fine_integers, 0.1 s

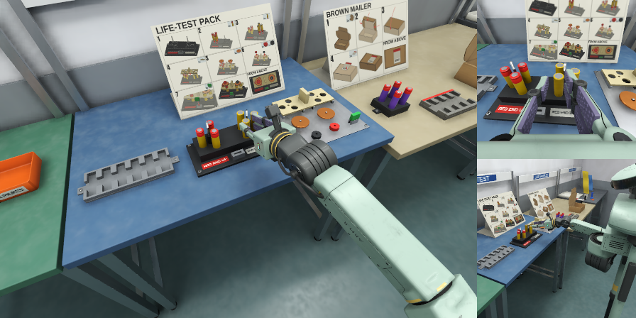R 752 -321 103, 95 6 -32, 5 -100 -2, 28. Base. Camera 302 -112 517, 63 -23 -74, -40 -92 -5
75187,-32070,10251,-25106,-525,-18110,2834,0,0,0

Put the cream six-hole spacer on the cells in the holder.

75429,-31736,11051,-26628,-546,-15877,2833,0,-19,0
